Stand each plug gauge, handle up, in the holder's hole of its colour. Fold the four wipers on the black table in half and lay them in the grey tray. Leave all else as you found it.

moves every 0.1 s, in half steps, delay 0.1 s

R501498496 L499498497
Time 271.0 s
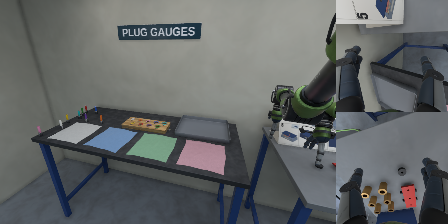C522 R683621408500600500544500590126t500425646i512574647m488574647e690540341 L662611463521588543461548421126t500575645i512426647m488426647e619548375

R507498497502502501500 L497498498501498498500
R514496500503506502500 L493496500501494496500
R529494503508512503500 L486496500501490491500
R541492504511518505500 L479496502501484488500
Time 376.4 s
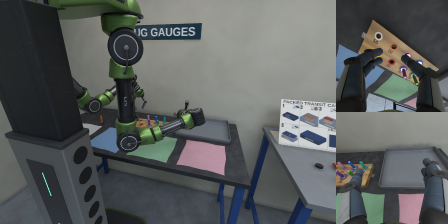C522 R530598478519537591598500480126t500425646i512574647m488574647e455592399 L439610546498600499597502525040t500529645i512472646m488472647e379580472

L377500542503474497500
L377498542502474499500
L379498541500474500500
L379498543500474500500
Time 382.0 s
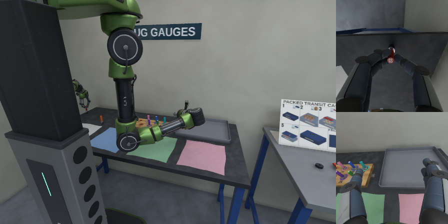C522 R529598478519537591598500480126t500425646i512574647m488574647e455592399 L305628595500600500539500592007t500513646i512490647m488489647e329560498

Lt500490496i500504498m500507497
hold
Lt500492497i500505498
hold
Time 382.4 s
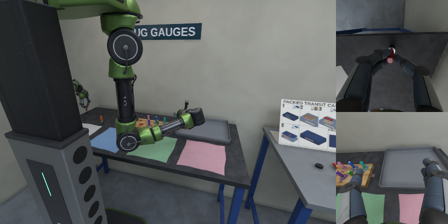C522 R529598479519537591598500480126t500425646i512574647m488574647e455592399 L305628595500600500539500592004t500511645i512490647m488490647e329560498

Lt500494498
hold
hold
hold
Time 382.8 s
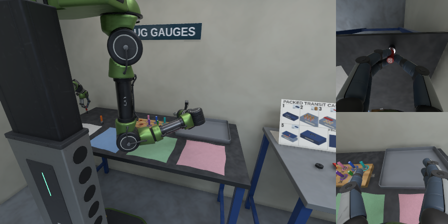C522 R529598479519537591598500480126t500425646i512574647m488574647e455592399 L305628595500600500539500592004t500511645i512490647m488490647e329560498

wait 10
L501488496
L501474496
L501456498
L501442498
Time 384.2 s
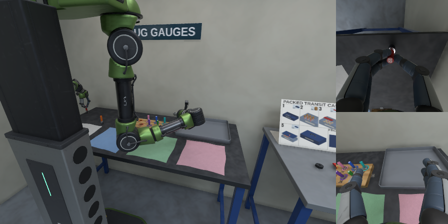C522 R529598479519537591598500480126t500425646i512574647m488574647e455592399 L305626595500600500539500592004t500511645i512490647m488490647e329560498

L501424498t500493497i500506497
L503412497t500492497i500507497m500507498
L518402491500502500500t500491496i500508496m500508497
L538404479500506500500
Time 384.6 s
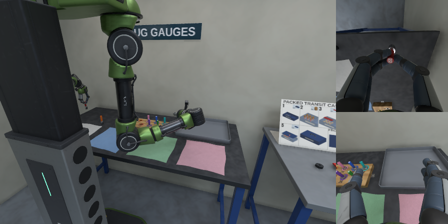C522 R529598479519537591598500480126t500425646i512574647m488574647e455592399 L306615595500600500539500592004t500511645i512490646m488490647e329561497

L569432463500512500500
L594464450498516501500
L609488444498518501500
L614494442500518500500
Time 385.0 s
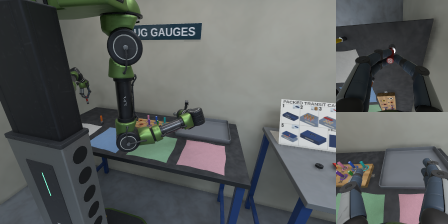C522 R529598479519537591598500480126t500425646i512574647m488574647e455592399 L316602590500600500545500589003t500511645i512491646m488490647e334566493

L614498442499518498500
L612498442499518498500
L612498442498520499500
L612498442498522501500
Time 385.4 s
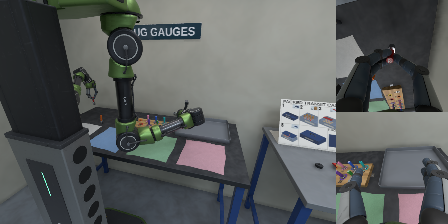C522 R529598478519537591598500480126t500425646i512574647m488574647e455592399 L336602580500600501554500584003t500511645i512491646m488490647e343575485

L612498442500522500500
L612500440499522498500
L612500440499524498500
L612498442499524498500
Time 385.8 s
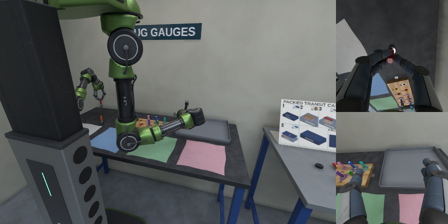C522 R529598479519537591598500480126t500425646i512574647m488574647e455592399 L356602570499600500565500576003t500511645i512491646m488490647e351581477

L610498443500524500500
L610498443500524500500
L612498442498526499500
L612498442499528498500
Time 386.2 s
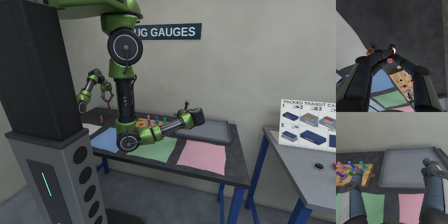C522 R529598478519537591598500480126t500425646i512574647m488574647e455592399 L376602559499600501576500565003t500511645i512491646m488490647e357584470

L612498442499528498500
L610498441500528500500
L610498441500528500500
L610500441498528499500
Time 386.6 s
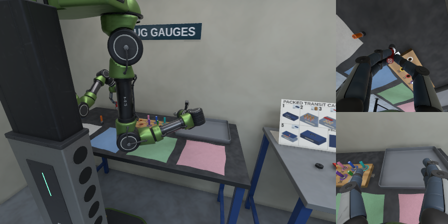C522 R530598478519537591598500480126t500425646i512574647m488574647e455592399 L397602550500600501586500551003t500511645i512491646m488490647e363586466

L610498443498528499500
L610498443498528501500
L610498443499528502500
L612498442499526502500
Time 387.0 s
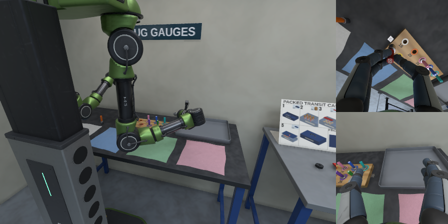C522 R530598478519537591598500480126t500425646i512574647m488574647e455592399 L417602539499600500593501536003t500511645i512491646m488490647e369586464

L612498442499526502500
L609500445499526502500
L598512449499524502500m500509496
L581528458498520501500
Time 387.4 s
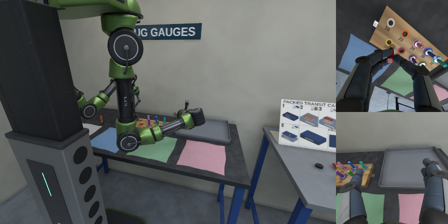C522 R530598478519537591598500480126t500425646i512574647m488574647e455592399 L437602529496600499598504520003t500511645i512491646m488490647e377584463

L552546470498514501500
L527560484
L506562492
L499554496
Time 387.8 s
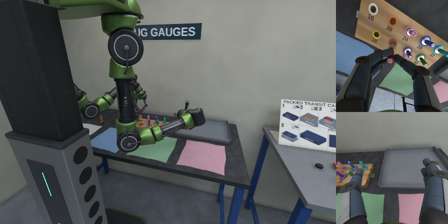C522 R530598478519537591598500480126t500425646i512574647m488574647e455592399 L448609524495600499599505510003t500511645i512491646m488490646e381584462

L498540499
L498530499
hold
L498506499
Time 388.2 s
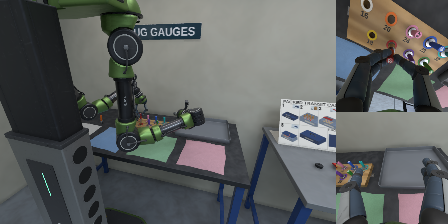C522 R530598478519537591598500480126t500425646i512574647m488574647e455592399 L449618524495600498599505510003t500511645i512491646m488490646e379585460

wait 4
L498498499
L496498499
hold
hold
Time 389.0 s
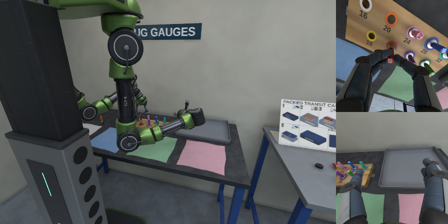C522 R530598478519537591598500480126t500425646i512574647m488574647e455592399 L448619524495600499599505510003t500511645i512491646m488490646e379585460

hold
L498502499
L498504499
L498506499498500501500
L498506499
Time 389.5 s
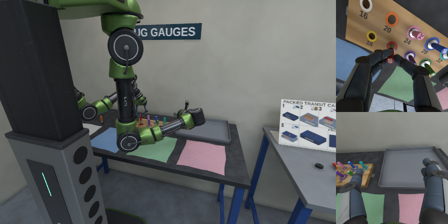C522 R530598478519537591598500480126t500425646i512574647m488574647e455592399 L448619524495600498599505510003t500511645i512491646m488490646e379585460

L498504499
L498504499
L498506499
L498508499
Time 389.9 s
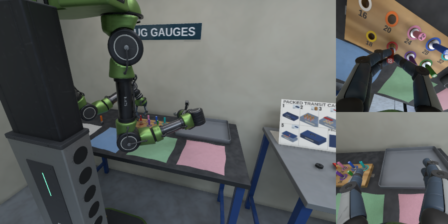C522 R530598478519537591598500480126t500425646i512574647m488574647e455592399 L448621524495600498599505510003t500511645i512491646m488490646e379585460

L498512499
L498514499
L498516499
L498516499
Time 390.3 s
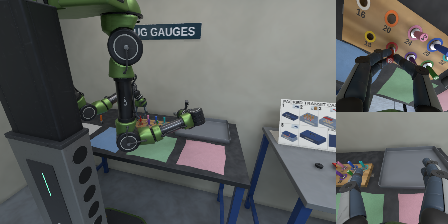C522 R530598478519537591598500480126t500425646i512574647m488574647e455592399 L448623524495600498599505510003t500511645i512491646m488490646e378585459

L498516499
L498512499
L498508499
L498504499
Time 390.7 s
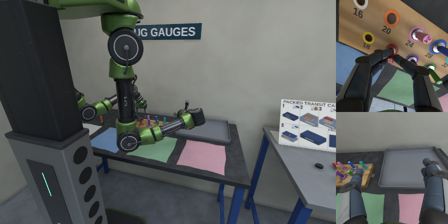C522 R530598478519537591598500480126t500425646i512574647m488574647e455592399 L448626524495600498599505510003t500511645i512491646m488490646e378585459

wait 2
L498500499t500494498i500505498m500507497
Lt500498499i500502499m500502499
Lt500501500i500499500m500499500
Lt500502500i500498500m500498500
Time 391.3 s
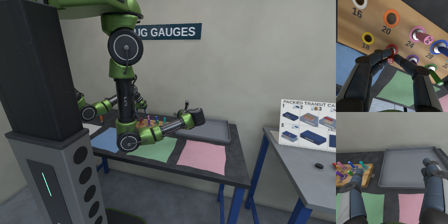C522 R530598478519537591598500480126t500425646i512574647m488574647e455592399 L448627524495600498599505510004t500511645i512491646m488490646e378585459

Lt500503500i500497500m500497500
Lt500504500i500495500m500496500
Lt500513500i500486500m500485500
Lt500514501i500483501m500483500
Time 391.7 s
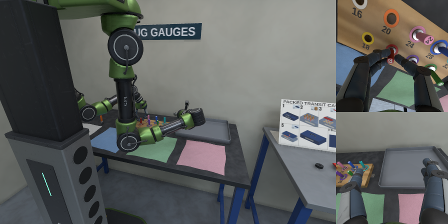C522 R530598478519537591598500480126t500425646i512574647m488574647e455592399 L448627524495600498599505510010t500514645i512488646m488487647e378585459

Li500487501m500487500
Lt500506500m500494500
hold
hold
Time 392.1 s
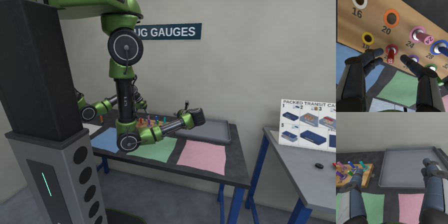C522 R530598478519537591598500480126t500425646i512574647m488574647e455592399 L448627524495600498599505510038t500528646i512473647m488472647e378585459

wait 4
L498496499
L498484499
L498468499
L498446499
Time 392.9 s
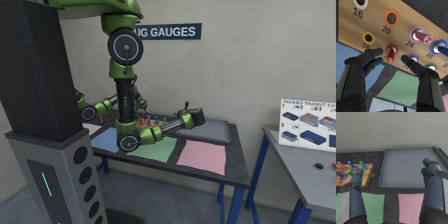C522 R530598478519537591598500480126t500425646i512574647m488574647e455592399 L448625524495600498599505510040t500529645i512472647m488472647e378585459

L492430500
L466424504501494498500
L432432509503488495500
L400456512503482495500
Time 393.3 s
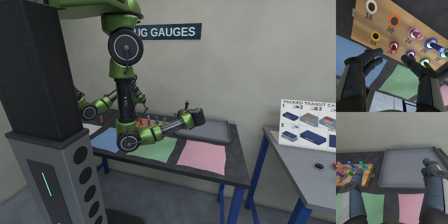C522 R530598478519537591598500480126t500425646i512574647m488574647e455592399 L445614524496600498599504512040t500529645i512472647m488472647e378585460

L382478516503478495500
L372494518503474495500
L372500518501472498500
L372500518502472499500
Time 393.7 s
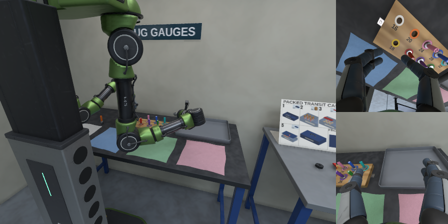C522 R530598478519537591598500480126t500425646i512574647m488574647e455592399 L424610528500600500597500526040t500529645i512472647m488472647e369588456

L374500518500472500500
L374500518500470500500
L374500518501468502500
L372500518501468502500
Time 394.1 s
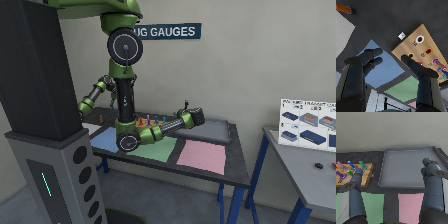C522 R530598478519537591598500480126t500425646i512574647m488574647e455592399 L402610531501600500590499543040t500529645i512472647m488472647e361590450

L372498518501468502500
L373498520501468502500
L376502519501468502500
L390518515501470502500
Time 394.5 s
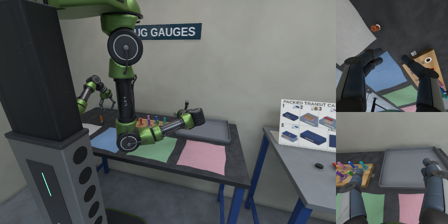C522 R530598478519537591598500480126t500425646i512574647m488574647e455592399 L379610535501600500580499560040t500529645i512472647m488472647e357591447

L410534512500476500500
L442552507500484500500
L472564504501492502500
L492564500
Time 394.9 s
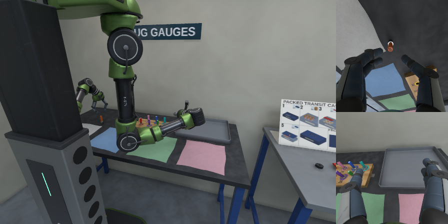C522 R529598478519537591598500480126t500425646i512574647m488574647e455592399 L365616537501600500571499570040t500529645i512472647m488472647e354592445

L498556499
L499542498
L499532498
L499518498
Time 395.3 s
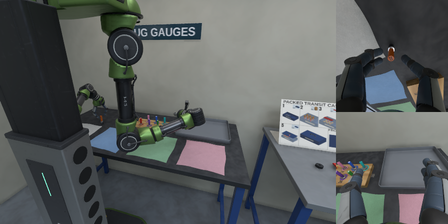C522 R530598478519537591598500480126t500425646i512574647m488574647e455592399 L364626537500600500571500571040t500529645i512472647m488472647e354592442

hold
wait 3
Lt500496500i500504500m500504500
Li500505500m500505500
Lt500496500i500505500m500505500
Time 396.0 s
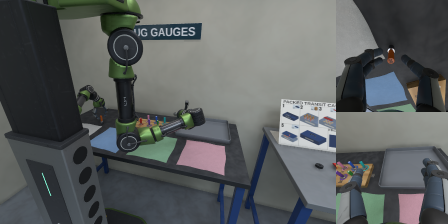C522 R530598478519537591598500480126t500425646i512574647m488574647e455592399 L364628537500600500571500571039t500528645i512473647m488473647e354592441

L501500498t500496500i500505500m500505500
Lt500496500i500505500m500505500
Lt500496500i500505500m500505500
L499498498t500496500i500505500m500505500
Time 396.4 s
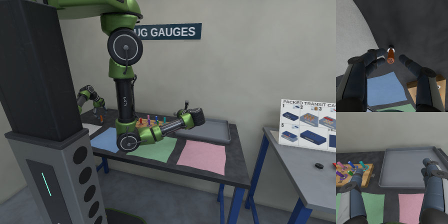C522 R530598478519537591598500480126t500425646i512574647m488574647e455592399 L365628537500600500571500571027t500523645i512479647m488479647e354592441

Lt500496500i500505500m500505500
Lt500496500i500505500m500505500
Lt500496500i500505500m500505500
Lt500496500i500505500m500505500
